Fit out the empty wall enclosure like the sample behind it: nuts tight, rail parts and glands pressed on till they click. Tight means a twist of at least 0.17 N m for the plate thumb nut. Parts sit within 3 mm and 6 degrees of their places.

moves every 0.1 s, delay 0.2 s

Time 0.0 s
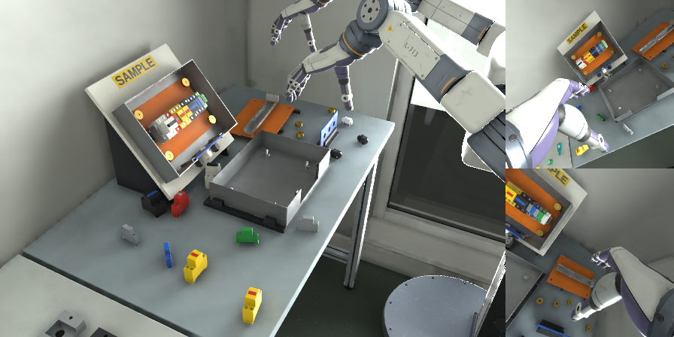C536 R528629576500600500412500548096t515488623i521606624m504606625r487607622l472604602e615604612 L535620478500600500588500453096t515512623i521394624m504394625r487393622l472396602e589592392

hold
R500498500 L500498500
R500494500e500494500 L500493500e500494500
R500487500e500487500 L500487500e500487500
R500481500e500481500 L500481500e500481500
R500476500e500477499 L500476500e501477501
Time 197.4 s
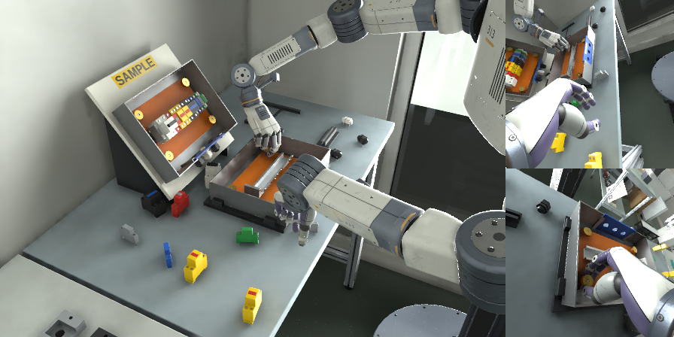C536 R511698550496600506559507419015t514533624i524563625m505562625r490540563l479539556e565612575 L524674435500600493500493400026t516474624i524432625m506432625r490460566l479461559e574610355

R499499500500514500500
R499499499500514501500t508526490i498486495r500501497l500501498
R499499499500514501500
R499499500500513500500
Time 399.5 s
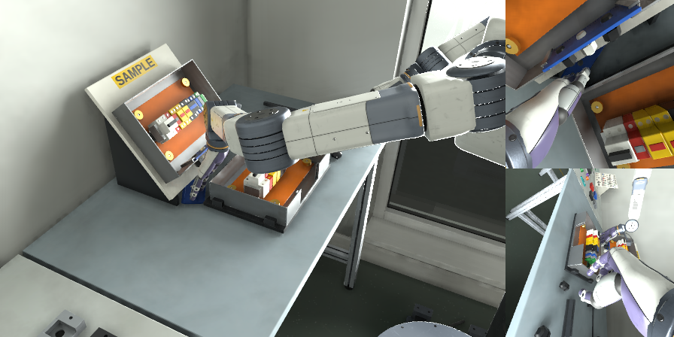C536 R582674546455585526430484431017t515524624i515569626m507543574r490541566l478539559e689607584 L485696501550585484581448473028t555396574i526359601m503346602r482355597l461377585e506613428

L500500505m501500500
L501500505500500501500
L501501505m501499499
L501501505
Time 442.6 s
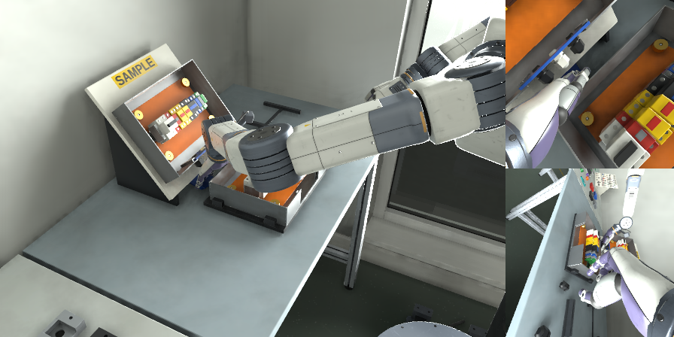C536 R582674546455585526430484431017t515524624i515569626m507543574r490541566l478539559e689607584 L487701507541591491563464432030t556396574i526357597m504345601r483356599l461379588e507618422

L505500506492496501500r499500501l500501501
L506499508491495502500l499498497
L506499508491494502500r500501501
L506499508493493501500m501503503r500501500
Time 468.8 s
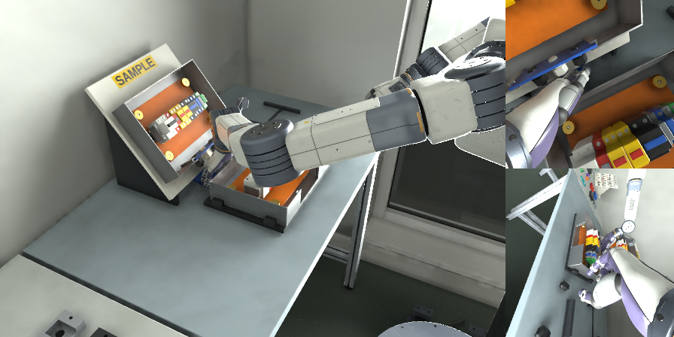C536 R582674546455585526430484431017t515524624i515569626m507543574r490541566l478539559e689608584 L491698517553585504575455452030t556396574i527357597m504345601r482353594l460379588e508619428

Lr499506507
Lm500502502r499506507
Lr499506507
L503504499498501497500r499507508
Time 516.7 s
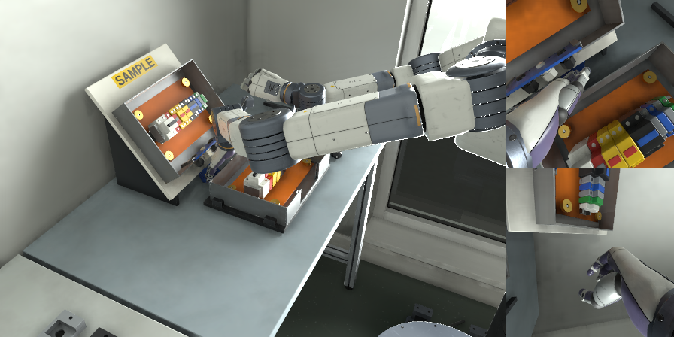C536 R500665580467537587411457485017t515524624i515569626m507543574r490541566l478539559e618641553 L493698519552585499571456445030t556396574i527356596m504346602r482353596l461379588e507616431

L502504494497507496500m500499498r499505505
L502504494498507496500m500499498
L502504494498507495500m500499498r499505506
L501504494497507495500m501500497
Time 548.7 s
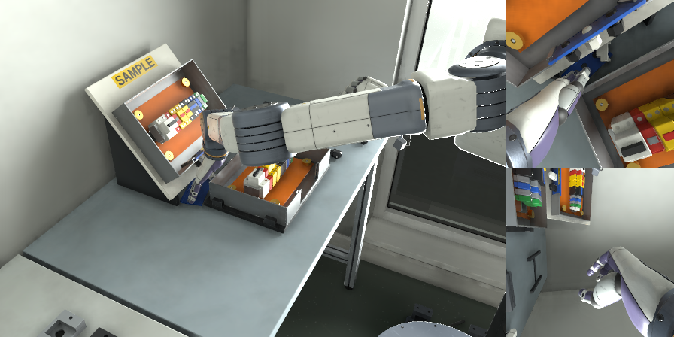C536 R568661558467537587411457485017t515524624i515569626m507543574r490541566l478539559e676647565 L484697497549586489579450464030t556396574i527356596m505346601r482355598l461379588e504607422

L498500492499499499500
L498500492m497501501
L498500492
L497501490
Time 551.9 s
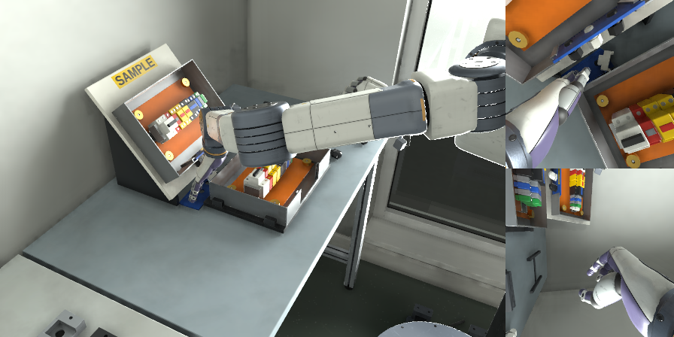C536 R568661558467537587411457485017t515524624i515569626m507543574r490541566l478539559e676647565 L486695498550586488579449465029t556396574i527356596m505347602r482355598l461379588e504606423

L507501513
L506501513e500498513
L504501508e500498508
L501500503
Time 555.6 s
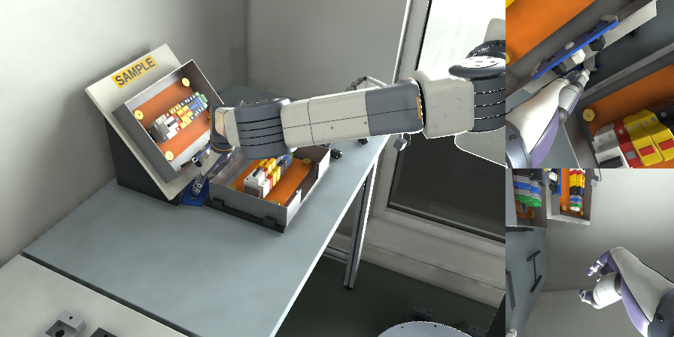C536 R568661558467537587411457485017t515524624i515569626m507543574r490541566l478539559e676647565 L487698506546588490581454462031t556396574i527356596m498344599r482355598l460379588e505608429

Lm505504505
L499501498m504504504
L498500497
L498500496m502503503
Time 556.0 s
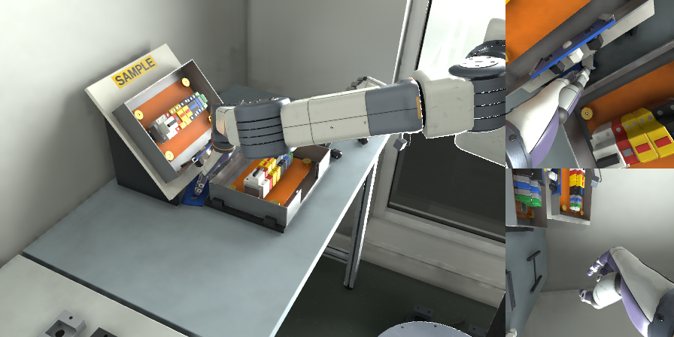C536 R568661558467537587411457485017t515524624i515569626m507543574r490541566l478539559e676647565 L488698506547588489580453463030t556396574i527356596m504346602r482355598l460379588e505608429

L498500495
L498500495m499502502
L498501494m498501501l500501501
L499501494l500498497
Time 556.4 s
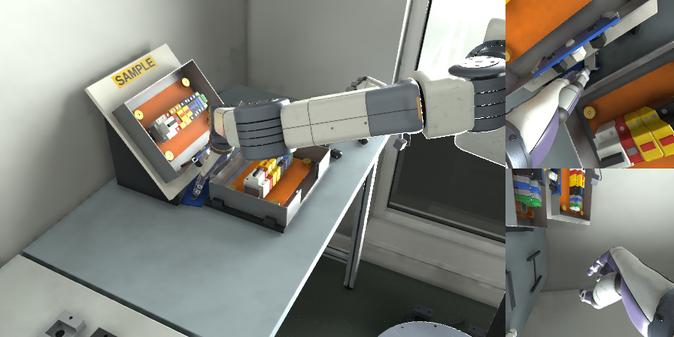C536 R568661558467537587411457485017t515524624i515569626m507543574r490541566l478539559e676647565 L487698505547588489580453463029t556396574i527356596m508349604r482355598l460379588e505608428

L499500494500499499500m497500500
L498500494m496500500
L498501494
L499501495500499500500m497500500
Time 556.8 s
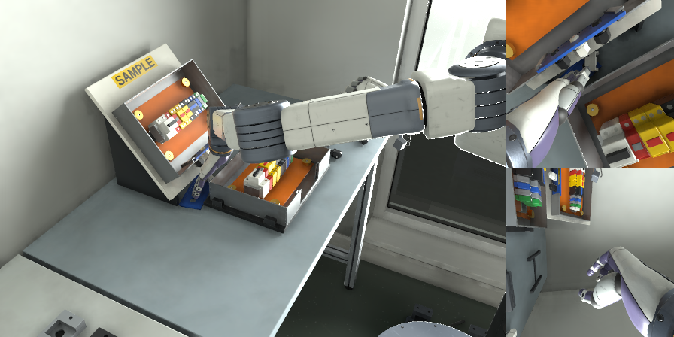C536 R568661558467537587411457485017t515524624i515569626m507543574r490541566l478539559e676647565 L486698502547587490580452463028t556396574i527356596m506349604r482355598l461380589e504608426

L499500495
Lm498499500
Lm498499499
Lm498499498
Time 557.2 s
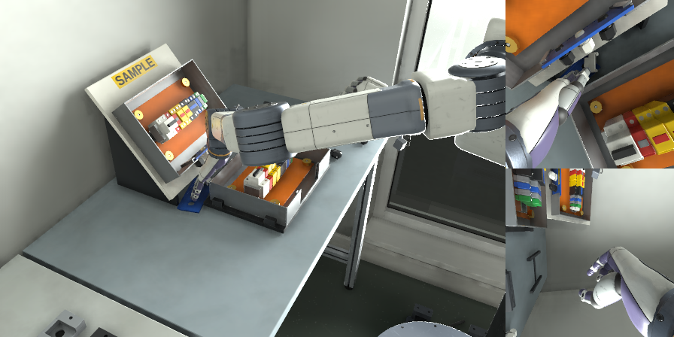C536 R568661558467537587411457485017t515524624i515569626m507543574r490541566l478539559e676647565 L486698500547588490580453463029t556396574i527356596m504349604r482355598l461379588e504607424

hold
L499500499m499498498
L499500497m500499500
L498500494499499499500m500499500
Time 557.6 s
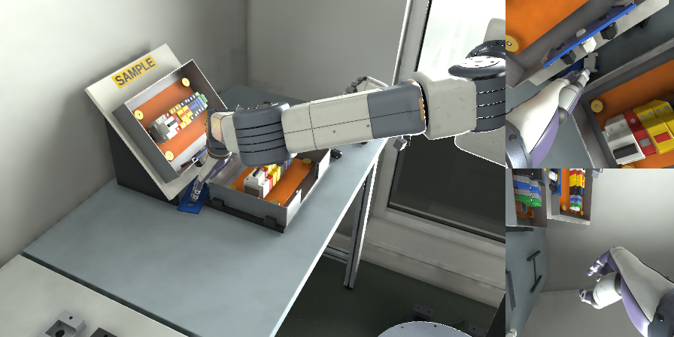C536 R568661558467537587411457485017t515524624i515569626m507543574r490541566l478539559e676647565 L486698500547588490580453464029t556396574i527356596m503347602r482355598l461379588e504607424

L497500492m500499499
L497499491m499500500
L497499492499499499500m499500499e499496497
L497499492
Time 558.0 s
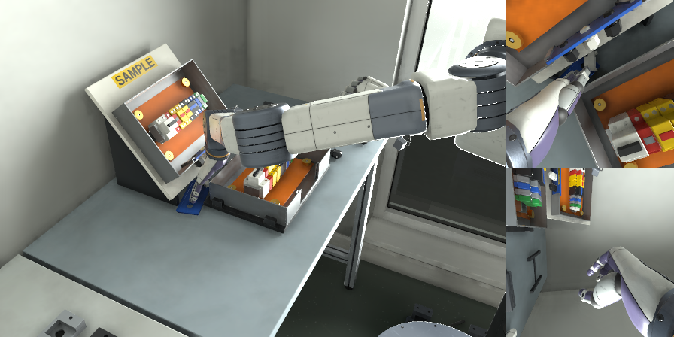C536 R568661558467537587411457485017t515524624i515569626m507543574r490541566l478539559e676647565 L485698498548587490580452465030t556396574i527356596m504346601r482355598l461379588e504607422

L497500492m499500500
L497500492500499499500m499499498
L497500492m499498497
L497499492499499498500
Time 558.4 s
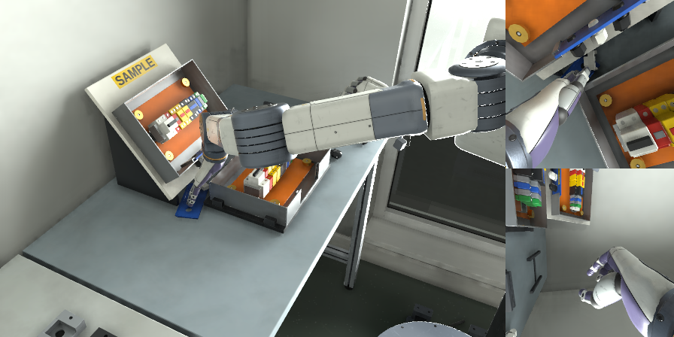C536 R568661558467537587411457485017t515524624i515569626m507543574r490541566l478539559e676647565 L484697494549587489580451465029t556396574i527356596m504347603r482355598l461379588e504606420

L498499493m499498496
L498499493499499498500m499498496
L498499493m499498495
L498499493499499499500m499497495
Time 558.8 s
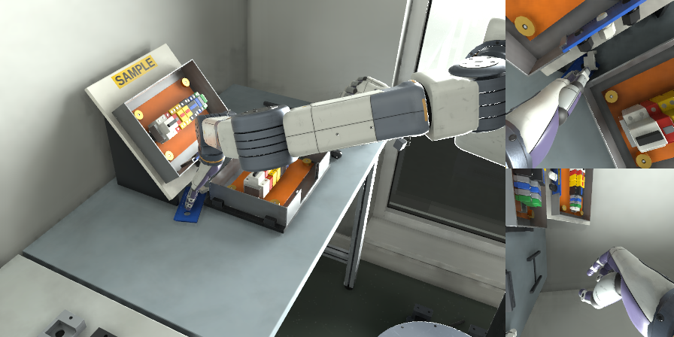C536 R568661558467537587411457485017t515524624i515569626m507543574r490541566l478539559e676647565 L483697491551586489579449467029t556396574i527356596m505348604r482355598l461379588e504606418

L498499494499499498500m499497494l500501501
L497499494499499498500m499498495l499498497
L497500493m499497494
L497500491499501500500m498498498
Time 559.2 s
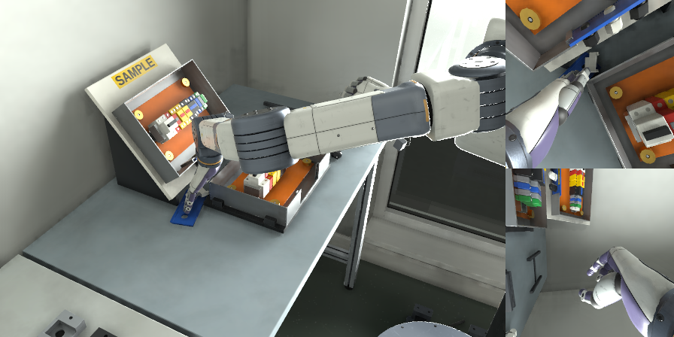C536 R568661558467537587411457485017t515524624i515569626m507543574r490541566l478539559e676647565 L482696489552584489579447468030t556396574i527356596m505346600r482355598l461380589e504606417

L497500490
L497500489500501500500m495499500
L498501490500501500500
L497501490m495499500
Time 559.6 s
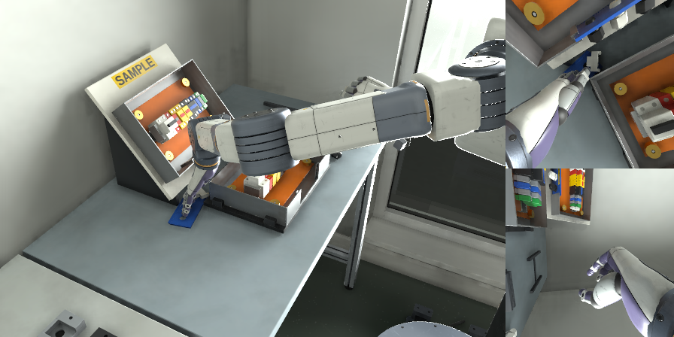C536 R568661558467537587411457485017t515524624i515569626m507543574r490541566l478539559e676647565 L481696486553584488578446467030t556396574i527356596m507346599r482355598l460379588e504605415

L497501491499500500500m495500500
L498501491499500500500m494500501
L498501491500500500500m494498498
L498501491500500500500m495499499
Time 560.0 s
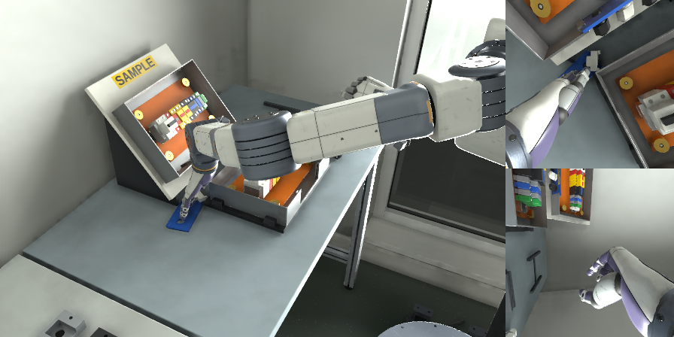C536 R568661558467537587411457485017t515524624i515569626m507543574r490541566l478539559e676647565 L480696482553584487577446465030t556396574i527356596m506346600r482355598l460379588e505605412

L498501491m494501501
L497501492499500500500
L497501492
L498501492m495501502
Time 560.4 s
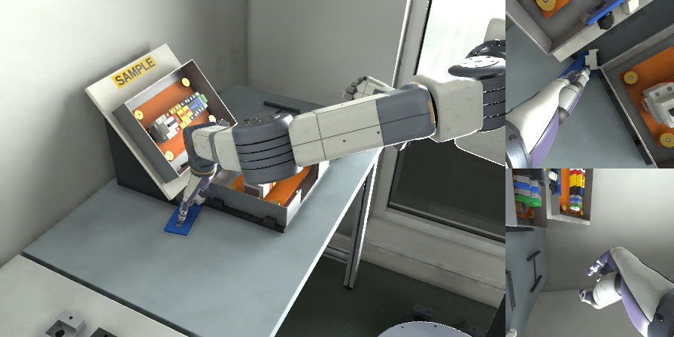C536 R568661558467537587411457485017t515524624i515569626m507543574r490541566l478539559e676647565 L480696479552584487577447464030t556396574i527356596m505345600r482355598l460379588e505605409

L498501491
L498501491500500499500m496502502
L498501491m496501501
L498501492499500499500m496501500
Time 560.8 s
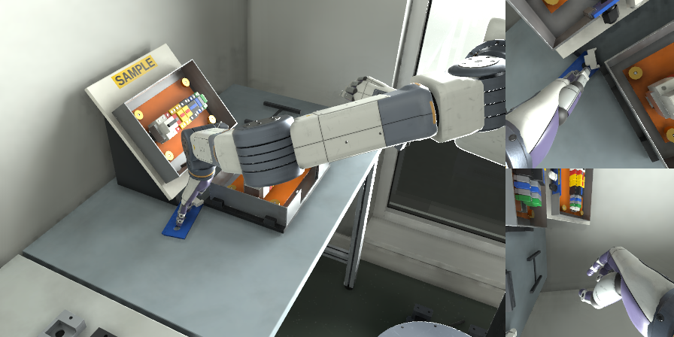C536 R568661558467537587411457485017t515524624i515569626m507543574r490541566l478539559e676647565 L479696476552584486577447464030t556396574i527356596m504345601r482355598l460379588e505605407

L498501492e500497498
L498500491m499501501e500495496
L498500490m500502502l500501501
L498500489l500498497
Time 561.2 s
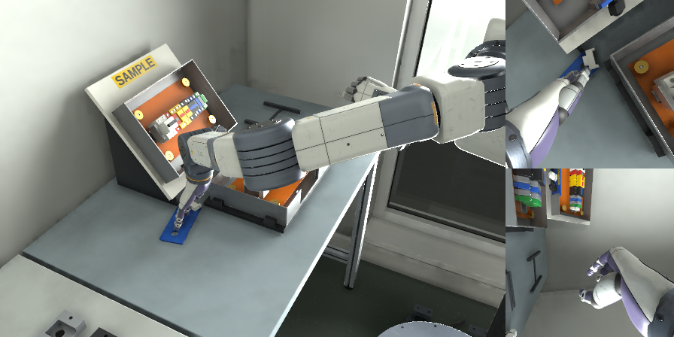C536 R568661558467537587411457485017t515524624i515569626m507543574r490541566l478539559e676647565 L478696472552584485576446463030t556396574i527356596m501346601r482355598l460379588e506604405

L498500489m501502502
L498501489
L498501490500500500500m501501502
L498500491m501501501
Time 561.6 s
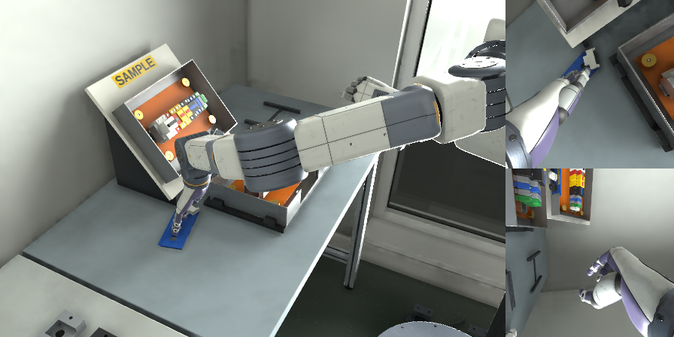C536 R568661558467537587411457485017t515524624i515569626m507543574r490541566l478539559e676647566 L477696468552584485576446463029t556396574i527356596m502347602r482355598l461380589e506603402

L499500494m501500500
hold
hold
Lm499499499
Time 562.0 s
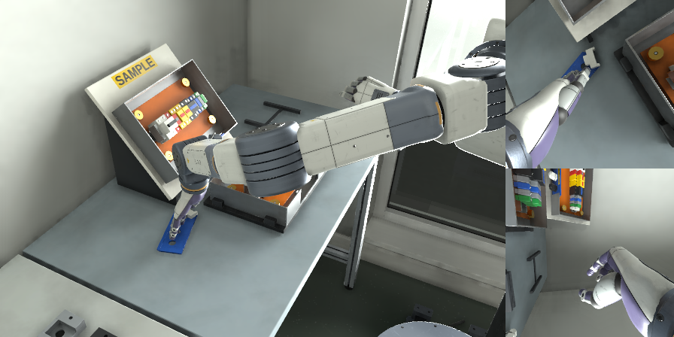C536 R568661558467537587411457485017t515524624i515569626m507543574r490541566l478539559e676647566 L476696464552584485576447463029t556396574i527356596m504348603r482355598l461379588e507603399

hold
L501500500
L502500499
L502500498m500499499
L503501498
L503501499
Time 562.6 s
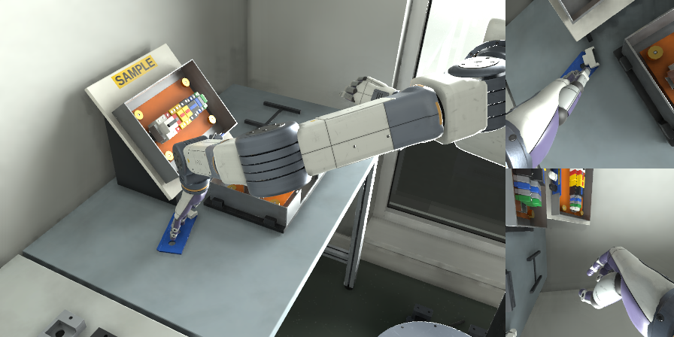C536 R568661558467537587411457485017t515524624i515569626m507543574r490541566l478539559e676647566 L477696464552584485576446463030t556396574i527356596m504347602r482355598l461379588e507603399

L503500499m500501501
L504500498
L505500497
L506500496m500501501
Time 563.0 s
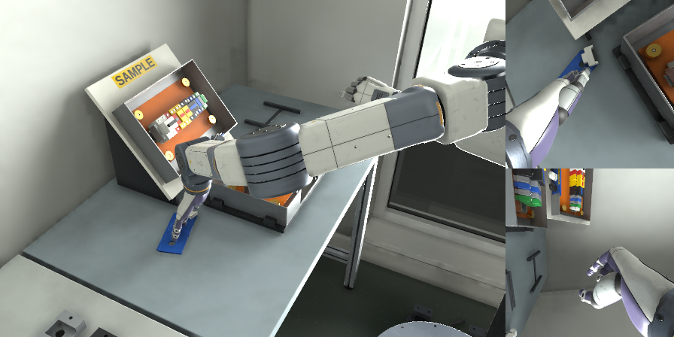C536 R568661558467537587411457485017t515524624i515569626m507543574r490541566l478539559e676647566 L478696463552584485576447463030t556396574i527356596m504346601r482355598l461379588e507602397

L506500496
L506500497m500501502
L506500497
L508500495
